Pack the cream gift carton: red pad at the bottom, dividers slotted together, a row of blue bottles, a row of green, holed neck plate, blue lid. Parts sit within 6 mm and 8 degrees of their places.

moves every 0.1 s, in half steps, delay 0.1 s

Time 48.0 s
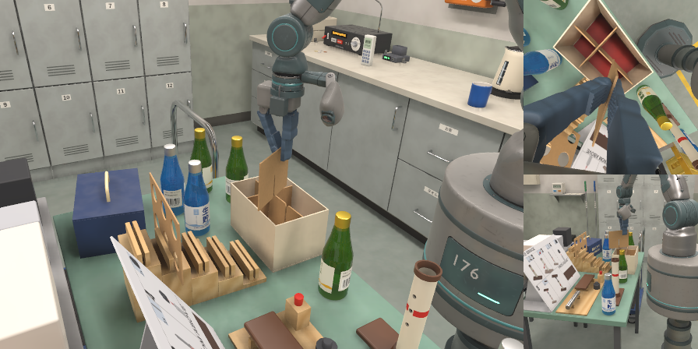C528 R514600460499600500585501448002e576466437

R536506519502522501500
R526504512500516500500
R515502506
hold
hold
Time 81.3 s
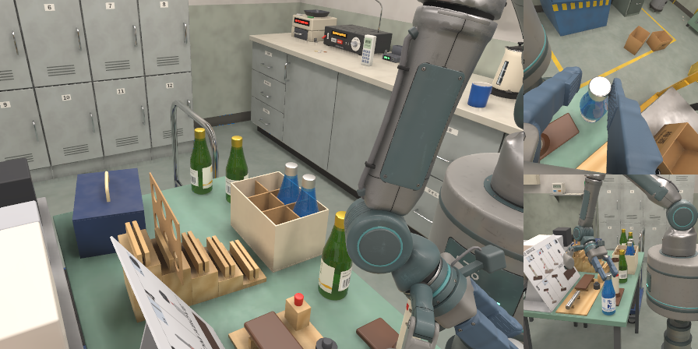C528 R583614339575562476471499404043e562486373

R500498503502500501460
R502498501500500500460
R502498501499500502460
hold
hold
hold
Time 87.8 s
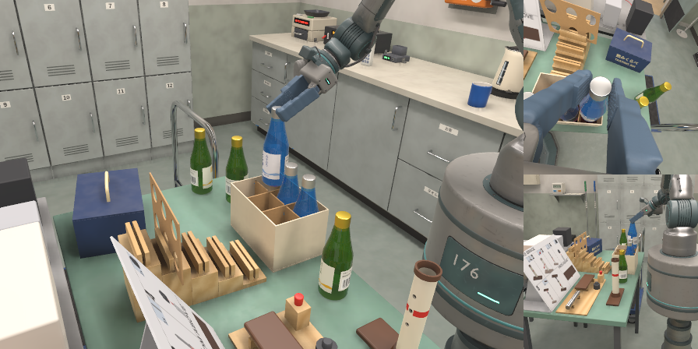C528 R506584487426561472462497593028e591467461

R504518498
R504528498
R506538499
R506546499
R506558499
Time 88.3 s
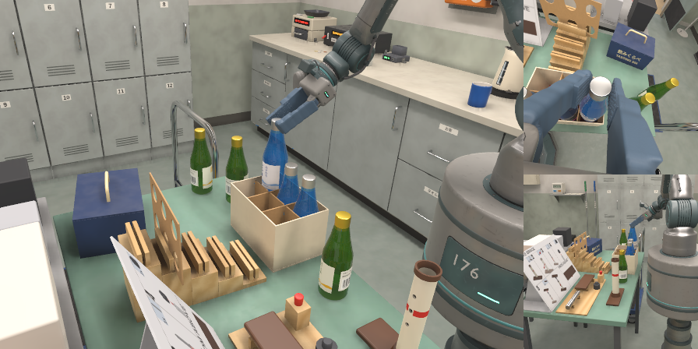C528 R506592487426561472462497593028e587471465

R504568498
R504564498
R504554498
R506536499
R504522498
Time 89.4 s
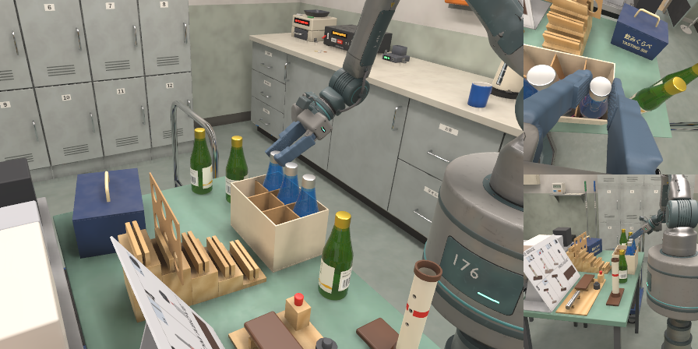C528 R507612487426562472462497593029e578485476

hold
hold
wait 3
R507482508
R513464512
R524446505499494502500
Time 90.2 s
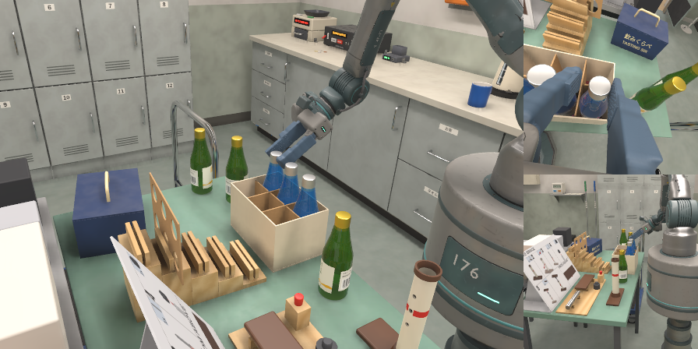C528 R507611487426562472462497593042e579484476

R535438486499488502500
R541450453500476500500
R544468423498466499500
R540486408498464499500
R538494404498462499500
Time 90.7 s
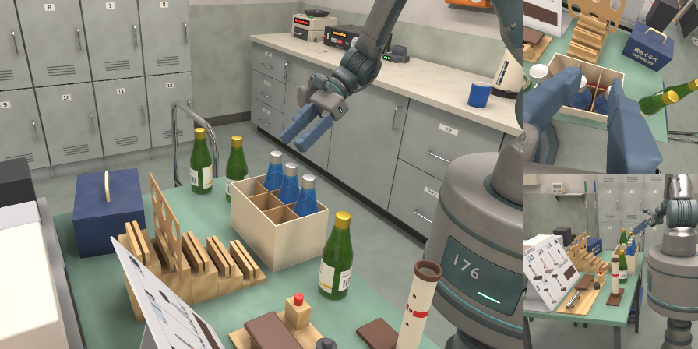C528 R516599479432561460448497585042e587475470

R539500402498462499500
R538502407498462499500
R537504408498462499500
R536504407497462500500
R537504408497462500500
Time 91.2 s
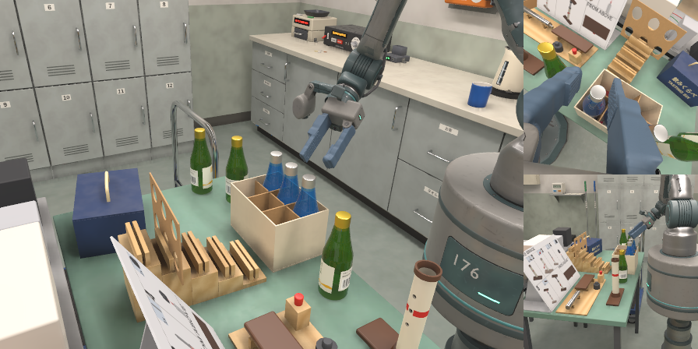C528 R525599454450562440422498563042e584472465

R538504411498462499500
R535502419500464500500
R532502429500470500500
R526502444498476499500
R517500463498484499500
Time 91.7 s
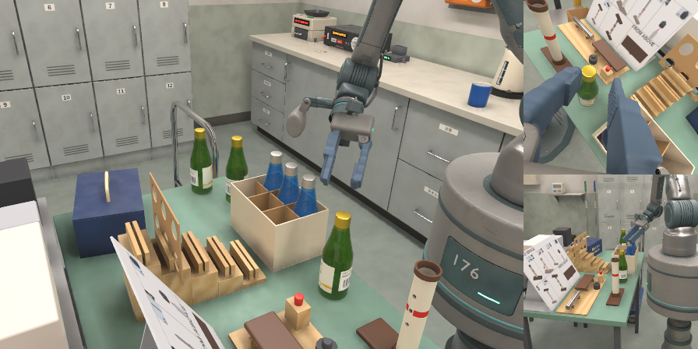C528 R534601432472562427406499535042e578472458

R510498483500492500500
R506498495
hold
hold
hold
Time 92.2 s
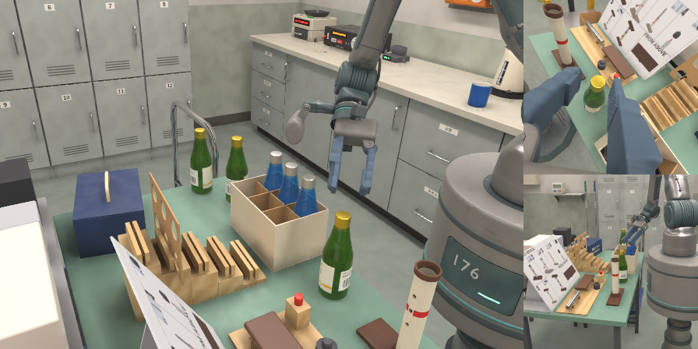C528 R536601427478562425404499528042e577472456

hold
R500516490
R499534482
R497546473
R500548470
R501540471
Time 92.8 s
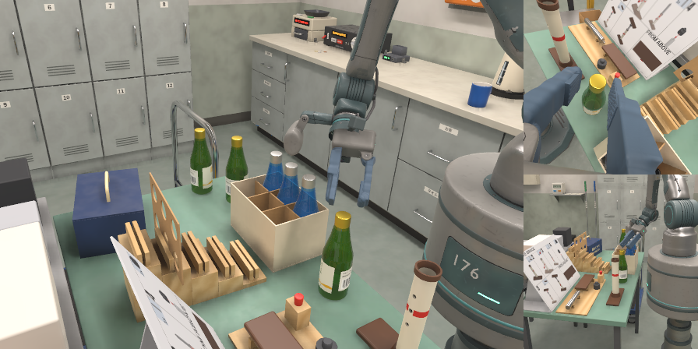C528 R535608423478562424404499528042e571477457

R502526474
R503510485
R504502495
R503498500
R503498500500498500500
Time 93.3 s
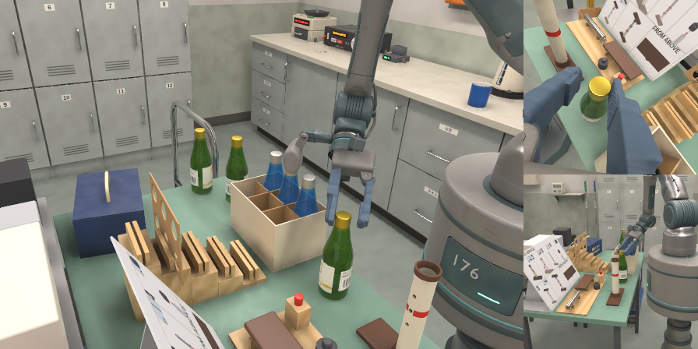C528 R535614418478562425404499528042e565482457

hold
hold
R503498500500500500460
R503498500500500500460
R503498500500500500460
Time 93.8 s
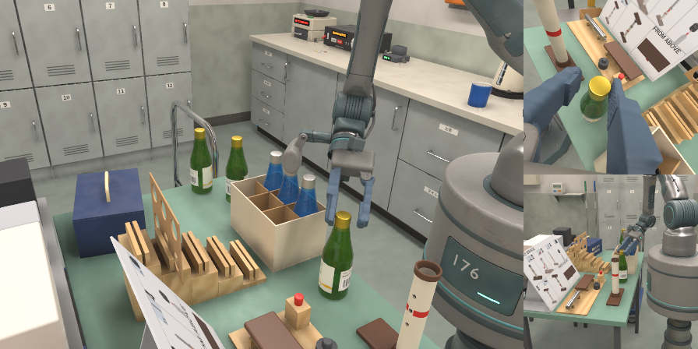C528 R535614418478562424404499527042e565482457

R503498500500500500467
hold
hold
hold
hold
R503478500500502500500
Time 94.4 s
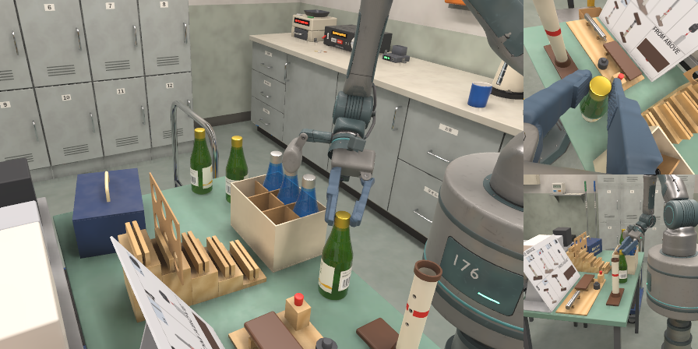C528 R535614418478562424404499527029e565482457

R499456502500506500500
R492434507500516500500
R482418514499524502500
R472410524499530502500
R466410530499534502500
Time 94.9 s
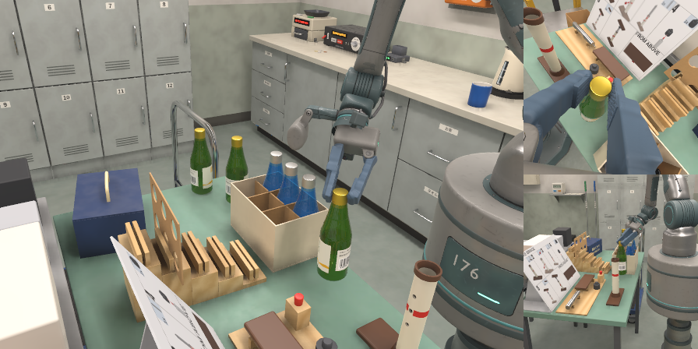C528 R532600421468562428408498540028e575471452

R462414532499534502500
R461420533499534502500
R459434539500534500500
R460448545500534500500
R457468553499534502500
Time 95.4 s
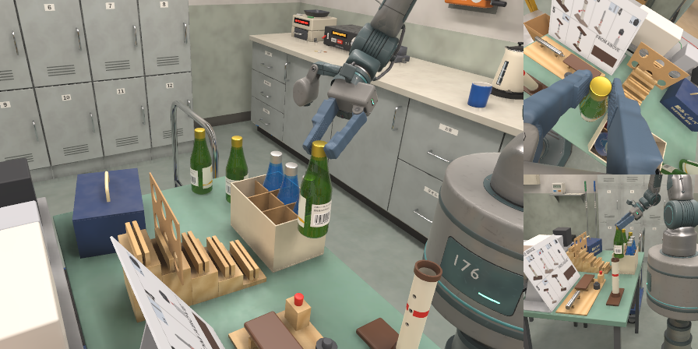C528 R521580430446562442426498567028e593459441

R456484560500534503500
R461498561500532503500
R468504558500528500500
R479508546498520499500
R486506532500514500500
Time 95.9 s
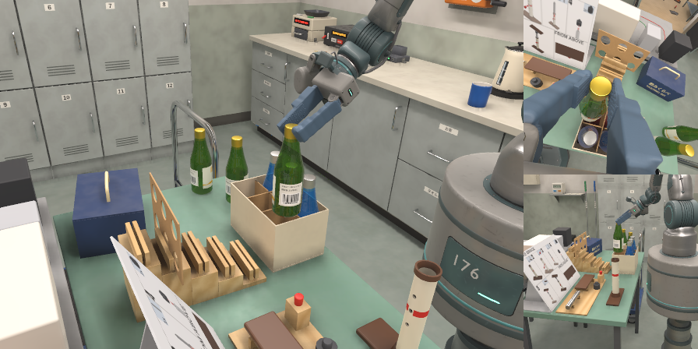C528 R510578446431561460448497585028e595458441

R495502516
hold
hold
R506502499
R507510498
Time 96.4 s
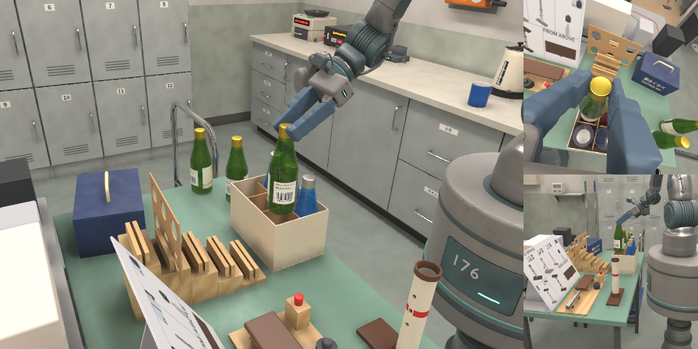C528 R508580449430561463451497587028e593459443

R506512499
R504508498500500497500
R502504494
R501502491500500500500
R503506492
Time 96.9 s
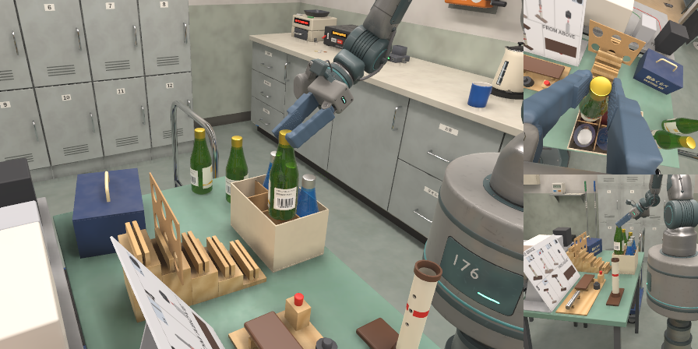C528 R508583448430562463451497587028e591460444

R502510497
R506518499
R504528501
R506540502
R504548501
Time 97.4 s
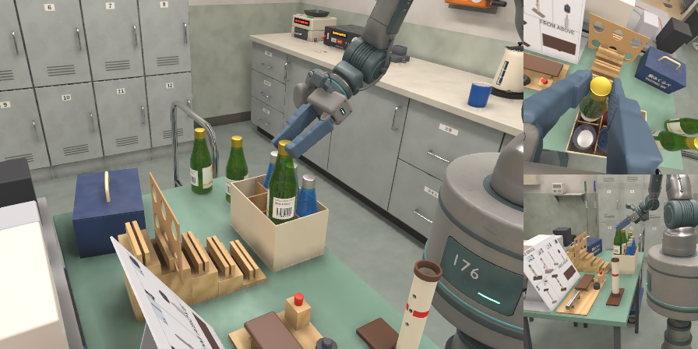C528 R508589448430561464451496587028e587463447

R504558501
R504566501
R504564501
R506554499
R506538499
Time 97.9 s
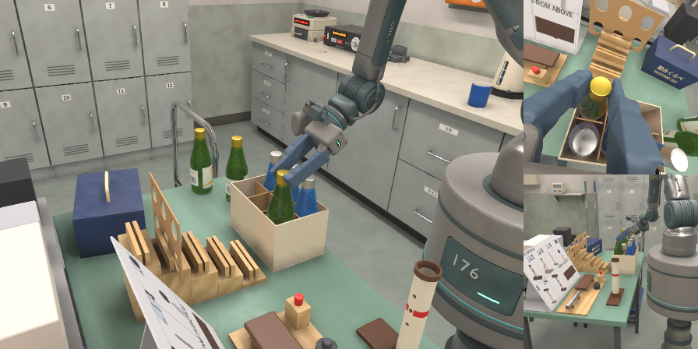C528 R508607448430561463451497587028e574474457

R504522498
R503508500
hold
hold
R503498500500500500514
hold
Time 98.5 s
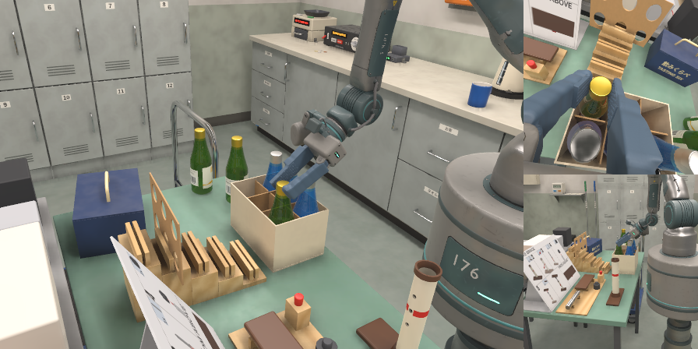C528 R508612448430561463451497587028e570480460

hold
hold
hold
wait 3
R506480505
R511462515502502501500
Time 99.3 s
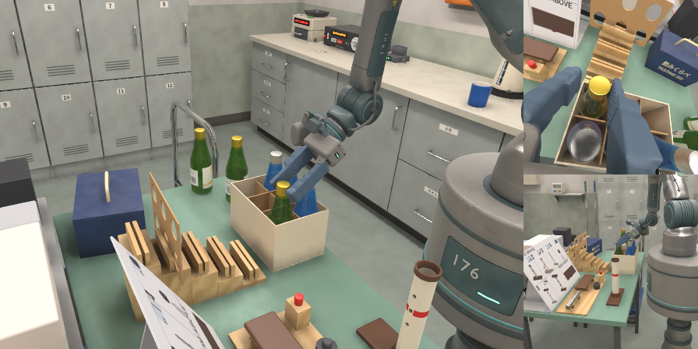C528 R508612448430561463451497587043e569480460

R516444529500508503500
R514440545498516503500
R501452570498526503500
R486470594498534503500
R474484607498536503500
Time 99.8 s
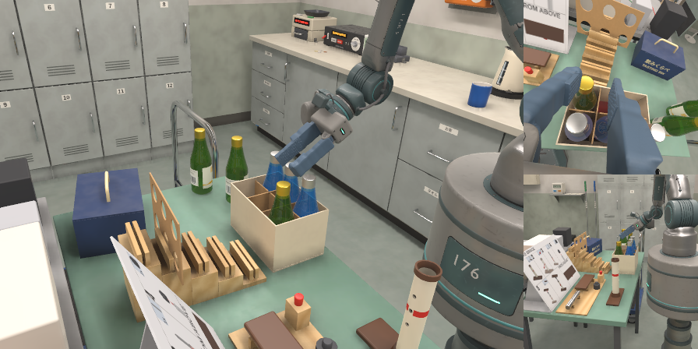C528 R510600458425560471462497592043e580471458

R470494609499536504500
R468500608499534504500
R467504607499534504500
R467506607499534504500
R468506605501532506500
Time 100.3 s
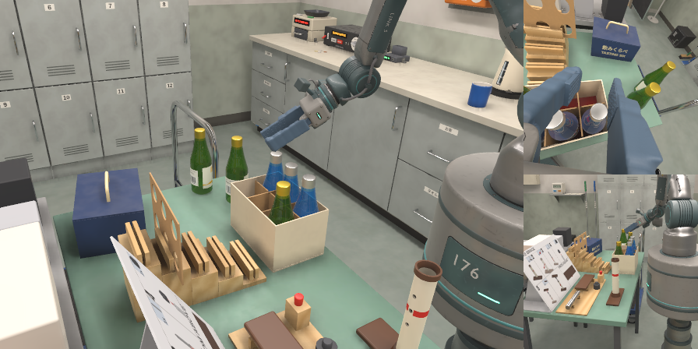C528 R502599487418557495493498600043e581474465

R470506599501530506500
R474506587499526504500
R480506567500520503500
R489502546502512501500
R496500522502506501500
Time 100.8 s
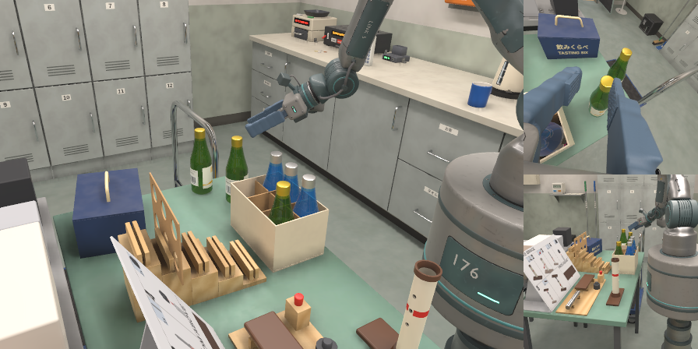C528 R494601512417553515517500598043e577481471

hold
hold
hold
R490514500
R479532502
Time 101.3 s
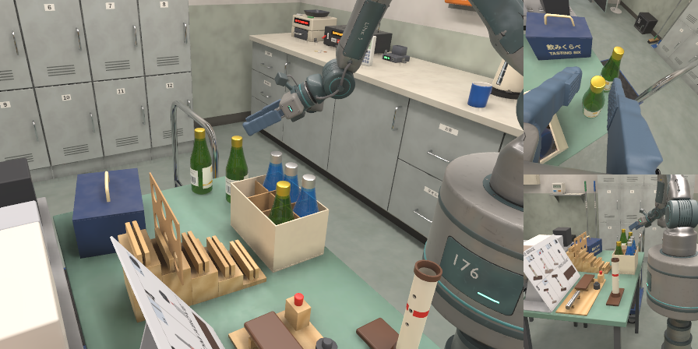C528 R493601515417553517520499598043e577482472

R470546503
R468546504
R470536500501500498500
R475520497
R488506496
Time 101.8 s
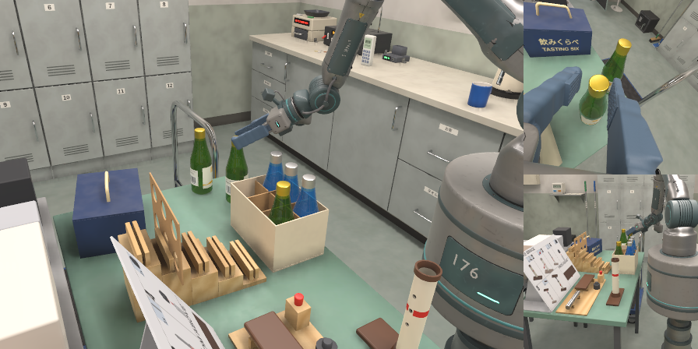C528 R485612516417554517520499598043e568492475

hold
R503500500
hold
R503498500500500500460
R501498498500500500460
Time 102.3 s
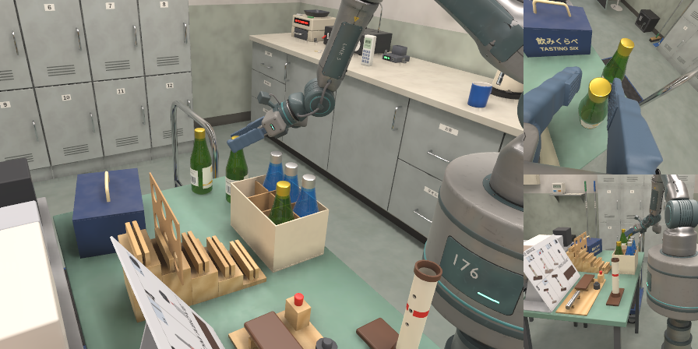C528 R483614516417554517520499598043e567493475

R501496498499500502460
R504496498499500502471
hold
hold
R501476498498498499500
